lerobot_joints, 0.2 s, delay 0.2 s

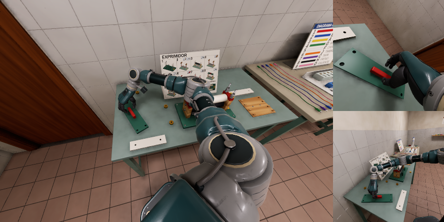R joints 63 46 -66 72 104 -71 -66, 589 -189 70, 0 0 -100, 13 99 0, 37, tips 15 21 125, 24 73 126, 6 73 125, -10 40 66, -22 39 59. Torso joints 692. Base. Head -43 52. Camera 109 -56 607, 45 -42 -79, -68 -73 0
{"j1.pos": 62.7, "j2.pos": 45.9, "j3.pos": -65.6, "j4.pos": 72.3, "j5.pos": 104.1, "j6.pos": -71.0, "j7.pos": -66.3, "grip.pos": 39, "thumb_x.pos": 14.8, "thumb_y.pos": 21.0, "thumb_z.pos": 124.8, "index_x.pos": 24.1, "index_y.pos": 72.6, "index_z.pos": 125.7, "middle_x.pos": 6.2, "middle_y.pos": 73.5, "middle_z.pos": 125.2, "ring_x.pos": -9.8, "ring_y.pos": 40.5, "ring_z.pos": 65.7, "little_x.pos": -21.5, "little_y.pos": 39.2, "little_z.pos": 59.3, "t1.pos": 692.0, "forward.pos": 0.0, "left.pos": 0.0, "turn_left.pos": 0.0, "pan.pos": -43.0, "tilt.pos": 51.5}

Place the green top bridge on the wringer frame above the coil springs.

{"j1.pos": 59.8, "j2.pos": 44.5, "j3.pos": -65.5, "j4.pos": 69.6, "j5.pos": 103.5, "j6.pos": -68.9, "j7.pos": -69.4, "grip.pos": 22, "thumb_x.pos": 14.9, "thumb_y.pos": 29.1, "thumb_z.pos": 124.8, "index_x.pos": 24.1, "index_y.pos": 63.1, "index_z.pos": 125.8, "middle_x.pos": 6.2, "middle_y.pos": 65.7, "middle_z.pos": 125.2, "ring_x.pos": -9.8, "ring_y.pos": 40.5, "ring_z.pos": 65.9, "little_x.pos": -20.8, "little_y.pos": 38.9, "little_z.pos": 58.5, "t1.pos": 692.0, "forward.pos": 0.0, "left.pos": -0.1, "turn_left.pos": 0.0, "pan.pos": -43.0, "tilt.pos": 51.5}
